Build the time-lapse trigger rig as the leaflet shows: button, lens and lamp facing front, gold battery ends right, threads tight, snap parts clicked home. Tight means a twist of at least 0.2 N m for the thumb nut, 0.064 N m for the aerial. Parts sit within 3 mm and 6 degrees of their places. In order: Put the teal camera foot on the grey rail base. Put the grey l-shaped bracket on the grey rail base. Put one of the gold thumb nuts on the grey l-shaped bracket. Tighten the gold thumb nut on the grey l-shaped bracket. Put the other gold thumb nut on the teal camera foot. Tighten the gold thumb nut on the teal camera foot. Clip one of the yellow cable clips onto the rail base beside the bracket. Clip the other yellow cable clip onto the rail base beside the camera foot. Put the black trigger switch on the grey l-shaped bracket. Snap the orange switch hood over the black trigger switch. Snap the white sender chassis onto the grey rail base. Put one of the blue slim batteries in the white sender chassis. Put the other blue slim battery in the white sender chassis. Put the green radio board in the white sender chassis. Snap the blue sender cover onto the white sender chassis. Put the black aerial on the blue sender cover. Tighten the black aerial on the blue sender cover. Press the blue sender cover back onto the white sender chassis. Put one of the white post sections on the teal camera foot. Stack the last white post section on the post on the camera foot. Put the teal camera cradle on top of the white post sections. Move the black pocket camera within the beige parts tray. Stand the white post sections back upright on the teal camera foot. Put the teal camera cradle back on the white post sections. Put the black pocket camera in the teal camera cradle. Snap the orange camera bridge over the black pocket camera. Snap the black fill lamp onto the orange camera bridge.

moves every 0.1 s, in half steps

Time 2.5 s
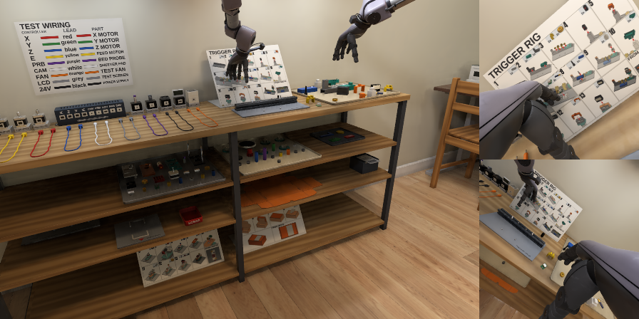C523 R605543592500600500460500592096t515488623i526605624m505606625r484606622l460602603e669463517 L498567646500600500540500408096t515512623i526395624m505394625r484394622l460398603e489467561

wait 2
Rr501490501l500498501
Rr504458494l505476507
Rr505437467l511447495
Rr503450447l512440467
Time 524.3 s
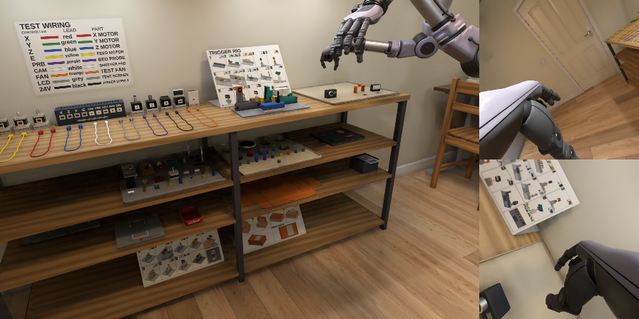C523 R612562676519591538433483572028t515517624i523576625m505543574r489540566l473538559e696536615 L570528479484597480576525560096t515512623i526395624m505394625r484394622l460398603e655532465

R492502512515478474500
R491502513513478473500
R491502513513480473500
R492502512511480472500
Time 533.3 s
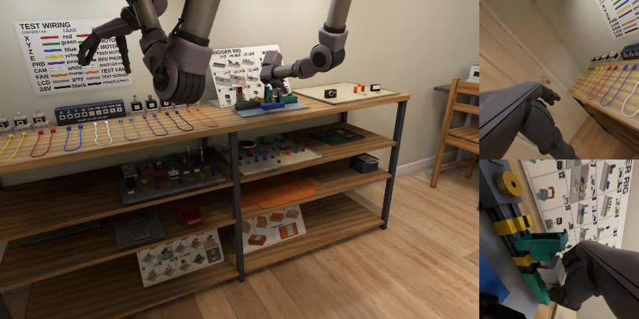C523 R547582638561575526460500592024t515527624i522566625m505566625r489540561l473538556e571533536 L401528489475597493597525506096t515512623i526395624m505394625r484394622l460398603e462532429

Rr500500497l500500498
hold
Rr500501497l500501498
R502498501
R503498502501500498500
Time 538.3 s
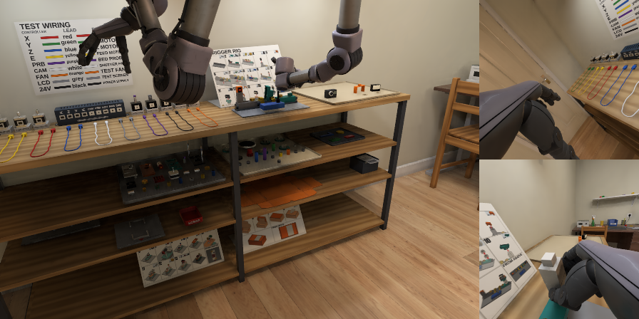C523 R556576641484573567588480543024t515527624i522566625m505566625r488543556l472540551e584535530 L401528489475597493597525506096t515512623i526395624m505394625r484394622l460398603e462532429

R503510499503514528500
R501508498502510523500
R500504500502508516500
R500502500500504507500
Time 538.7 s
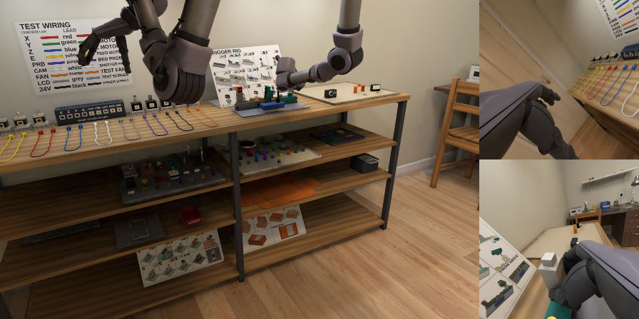C523 R556578641477567570594496535024t515527624i522566625m505566625r488543556l472540551e584535530 L401528489475597493597525506096t515512623i526395624m505394625r484394622l460398603e462532429

R500500500
hold
R500500500500500500500
R500500500
R502502501497502501500
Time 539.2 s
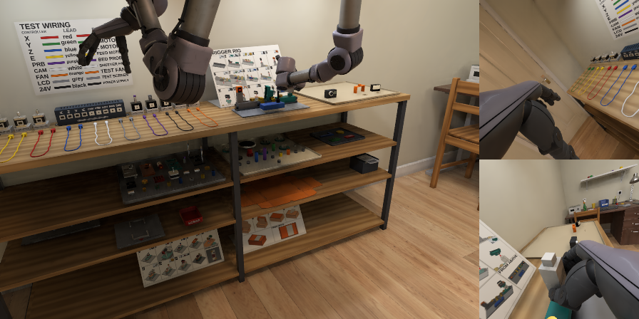C523 R556578641476567570594498534024t515527624i522566625m505566625r488543556l472540551e584535530 L401528489475597493597525506096t515512623i526395624m505394625r484394622l460398603e462532429

R504506500496502500500
R502506501496502500500
R500508500t504529489
R500508500
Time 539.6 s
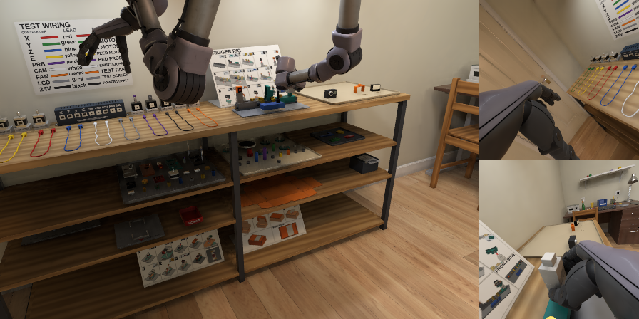C523 R556580641477569569595499533024t515527624i522566625m505566625r488543556l472540551e583535531 L401528489475597493597525506096t515512623i526395624m505394625r484394622l460398603e462532429

R500508500
hold
hold
hold
hold
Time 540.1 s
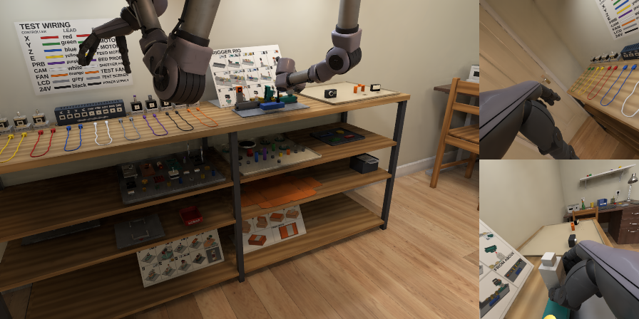C523 R556581641477569569595499533024t515527624i522566625m505566625r488543556l472540551e583535531 L401528489475597493597525506096t515512623i526395624m505394625r484394622l460398603e462532429

R500506500
R500512500
R500514500501500498500
R500512500501498498500
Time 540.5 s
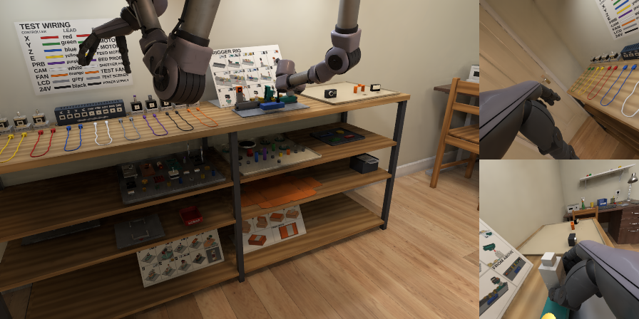C523 R556583641477569569595498533024t515527624i522566625m505566625r488543556l472540551e582535531 L401528489475597493597525506096t515512623i526395624m505394625r484394622l460398603e462532429

R500508500
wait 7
Rt502519494i499490497m500490496
R500500500t500505499i500498499m500497499
Rt500499500i500501500m500501500
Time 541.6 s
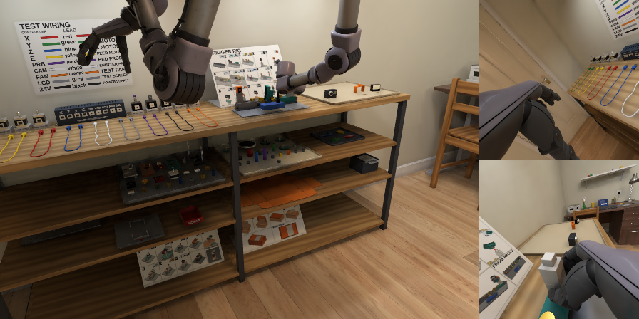C523 R556583641477569569594498533026t515526624i522567625m505567625r488543556l472540551e583535531 L401528489475597493597525506096t515512623i526395624m505394625r484394622l460398603e462532429

hold
Ri500501500m500501500
Rt500500499i500501500m500501500
Rt500497500i500504500m500504500
R501498498t500492500i501507500m500508500r500499504l500499503
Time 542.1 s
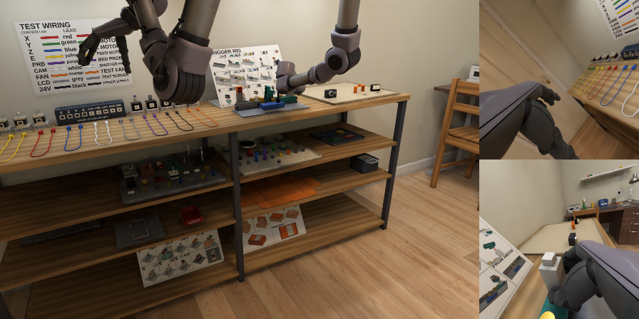C523 R556583641477569569594498533030t515524624i522569625m505569626r488543556l472540551e583535531 L401528489475597493597525506096t515512623i526395624m505394625r484394622l460398603e462532429

R505486484t500490500i501510500m500509499r500498506l500499504
R511472472t500491500i501509500m500509499r500497507l500499504
R513462461m500505500r500499505l500499504
R512458460499500497500i500502500r500500504l500499504
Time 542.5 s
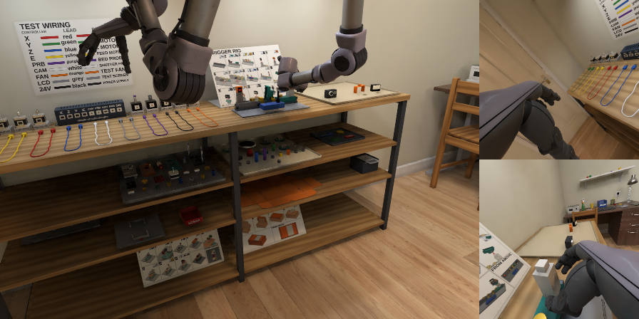C523 R558578635477569569594498533051t515514624i524580625m505580625r489540563l473539556e588536526 L401528489475597493597525506096t515512623i526395624m505394625r484394622l460398603e462532429

R503464466499498490500
R495470475498494482500l500499502
R485478483496490473500
R479484491495488468500
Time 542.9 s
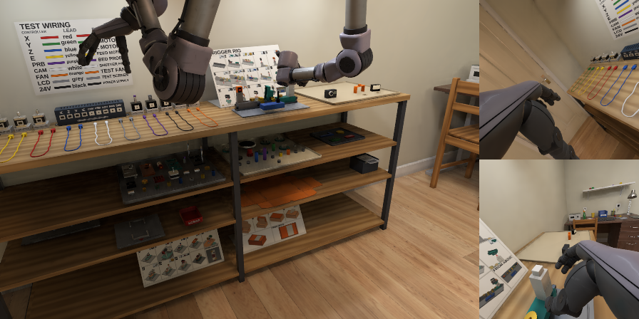C523 R558572629483573566592487537053t515513624i524580625m505580625r489540566l473538559e589536521 L401528489475597493597525506096t515512623i526395624m505394625r484394622l460398603e462532429

R477488495496488466500
R477490495496486466500
R477490495493486467500
R476488494493486467500
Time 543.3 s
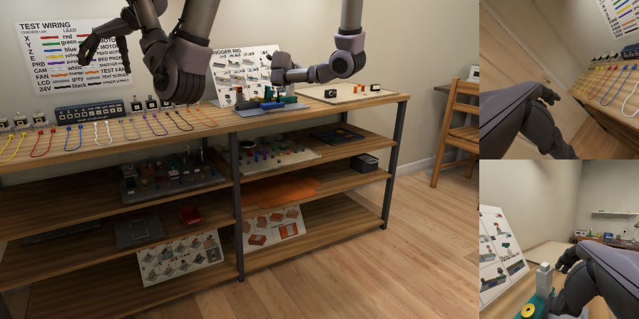C523 R554570628494578563583469546053t515513624i524580625m505580625r489540566l473537559e583537521 L401528489475597493597525506096t515512623i526395624m505394625r484394622l460398603e462532429

R474488495492486468500
R477490495490486467500
R477490495490486467500
R477490495489484469500
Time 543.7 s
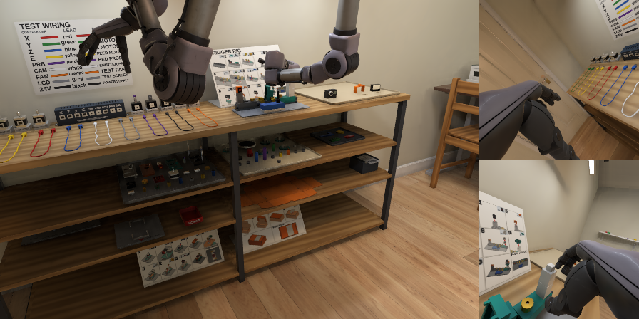C523 R549567627509582557567452557053t515513624i524580625m505580625r489540566l473537559e577538520 L401528489475597493597525506096t515512623i526395624m505394625r484394622l460398603e462532429

R476488494489484469500
R477488495487484468500
R477492495486486470500
R478492498485486471500
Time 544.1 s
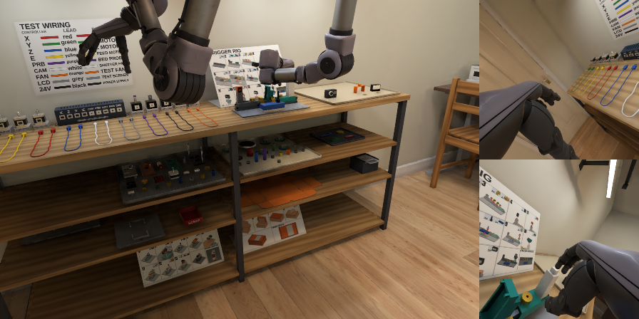C523 R545565625523583551547445569053t515513624i524580625m505580625r489540566l473537559e573538520 L401528489475597493597525506096t515512623i526395624m505394625r484394622l460398603e462532429

R477494499485486471500
R477498502485484471500
R479502503484484470500
R480502506484484470500
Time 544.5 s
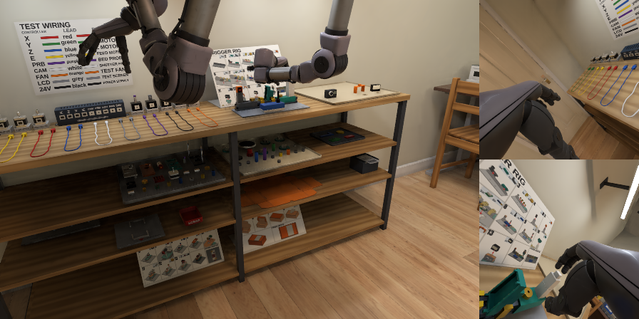C523 R540564625536582544527446579053t515513624i524580625m505580625r489540566l473537559e568537521 L401528489475597493597525506096t515512623i526395624m505394625r484394622l460398603e462532429

R478504507482486472500
R478506507481486474500
R478506507481486474500
R478504507481486474500
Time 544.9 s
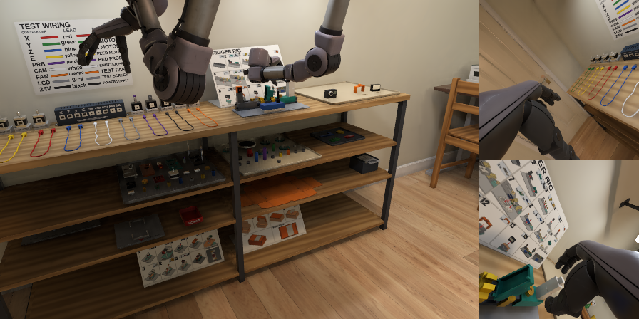C523 R536565627548579538508453588053t515513624i524580625m505580625r489540566l473537559e563536524 L401528489475597493597525506096t515512623i526395624m505394625r484394622l460398603e462532429

R478506507480486473500
R478506507477486473500
R478506507477488476500
R478504507477488476500
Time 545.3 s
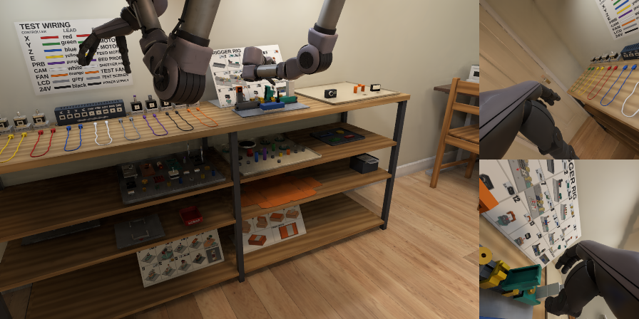C523 R532566628560574531491468594053t515513624i524580625m505580625r489540566l473537559e557534527 L401528489475597493597525506096t515512623i526395624m505394625r484394622l460398603e462532429

R478506507476488475500
R478506507476488475500
R480506509477488476500
R481506507478490479500
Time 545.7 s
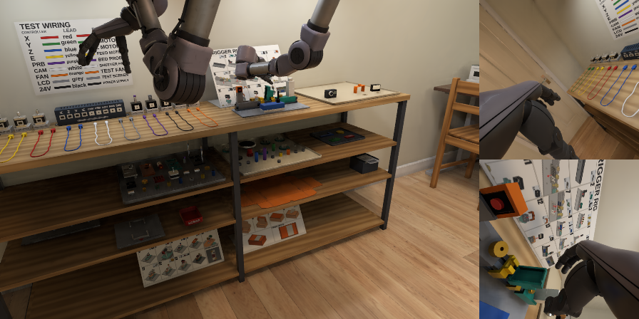C523 R528567629571566524478488597053t515513624i524580625m505580625r489540566l473537559e551531532 L401528489475597493597525506096t515512623i526395624m505394625r484394622l460398603e462532429

R485504505482492484500
R491502503488494490500
R496502502493498496500
hold
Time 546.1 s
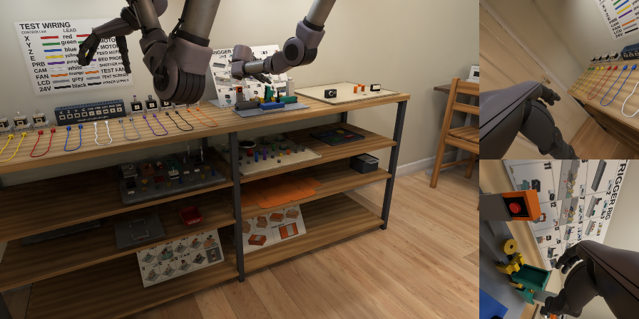C523 R526568630576562521473500596053t515513624i524580625m505580625r489540566l473537559e547529535 L401528489475597493597525506096t515512623i526395624m505394625r484394622l460398603e462532429

hold
hold
R501514498
R500530500500498500500
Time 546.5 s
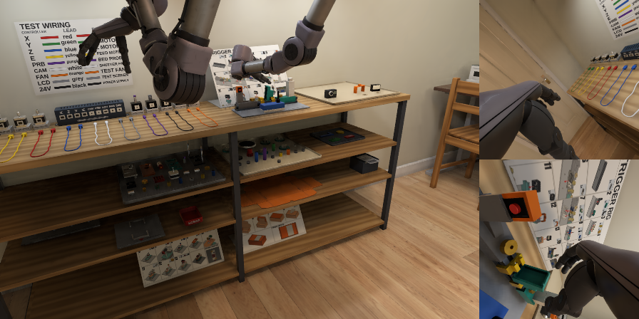C523 R526569630576562521474500596053t515513624i524580625m505580625r489540566l473537559e547528535 L401528489475597493597525506096t515512623i526395624m505394625r484394622l460398603e462532429

R500540500
R500538500
R500532500
R501526498
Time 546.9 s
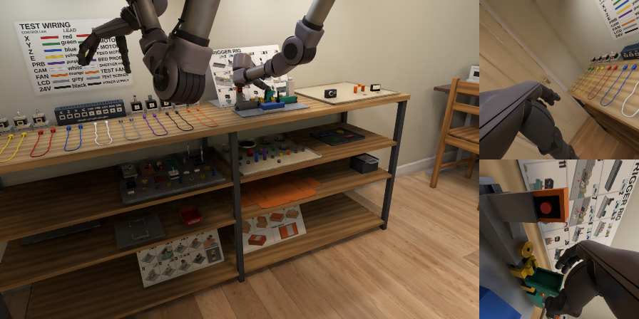C523 R526577630576562521473500596053t515513624i524580625m505580625r489540566l473537559e546528536 L401528489475597493597525506096t515512623i526395624m505394625r484394622l460398603e462532429

R500522500
R500518500
hold
R500502500
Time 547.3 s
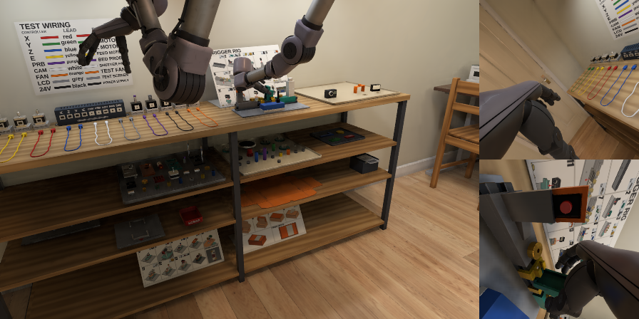C523 R526580630576562521473500596053t515513624i524580625m505580625r489540566l473537559e546527537 L401528489475597493597525506096t515512623i526395624m505394625r484394622l460398603e462532429

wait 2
Rt500504500i500496500m500496500
Rt500508500i499493500m500493500
Rt500510500i499490500m500490500
Rt500511500i499490500m500490500
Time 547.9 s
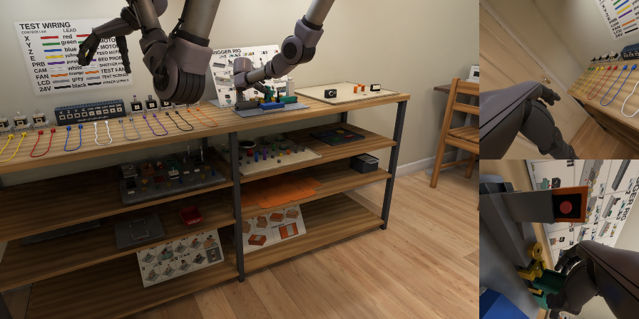C523 R526580630576562521473500596039t515519624i523574625m505573625r489540566l473537559e546528537 L401528489475597493597525506096t515512623i526395624m505394625r484394622l460398603e462532429

Rt500510500i499491500m500495500
Rt500499500i500501500m500499499
Rt501510498i500496499m500494498r500500499l500500499
Rt503522494i499490497m500489496r500500497l500500497
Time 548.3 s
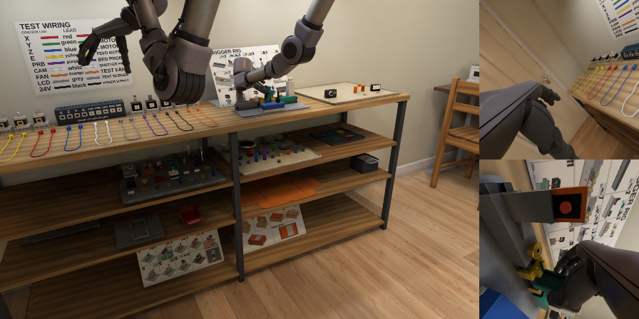C523 R526580630576562521473500596034t515521624i523570625m505570625r489540565l473537559e546528537 L401528489475597493597525506096t515512623i526395624m505394625r484394622l460398603e462532429

Rt503530490i499485496m500486495
Rr500500497l500500497
Rt503530490i499484495m500484494r500500497l500500498
Rl500500498
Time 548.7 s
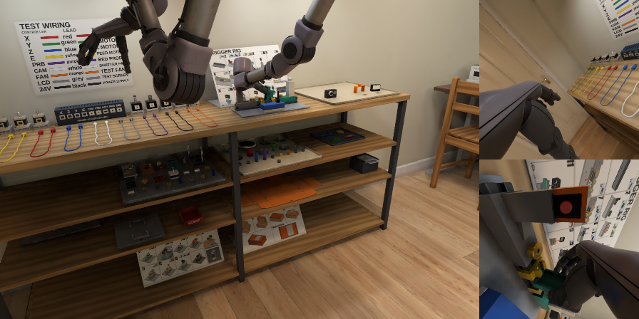C523 R526580630576562521473500596031t515524624i523570625m505570625r489540561l473537555e546528537 L401528489475597493597525506096t515512623i526395624m505394625r484394622l460398603e462532429

Rr500500497l500500498
Ri499484496l500501498
Rr500501497l500501498
hold
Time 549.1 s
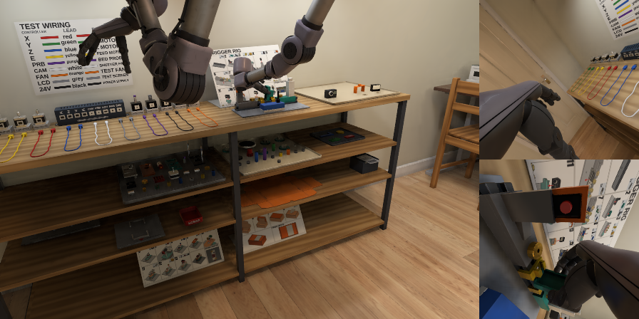C523 R526580630576562521473500596031t515523624i522569625m505569625r488541558l473538553e546528537 L401528489475597493597525506096t515512623i526395624m505394625r484394622l460398603e462532429

R500492500
R500478500r500501499l500501499
R500468500
R500466500
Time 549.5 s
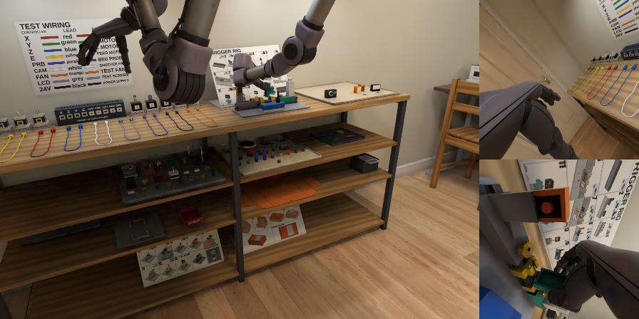C523 R526575630575562521473500596031t515523624i522569625m505569625r488542556l472539552e547528536 L401528489475597493597525506096t515512623i526395624m505394625r484394622l460398603e462532429

R500474500
R500486500r500501499l500501499
hold
hold
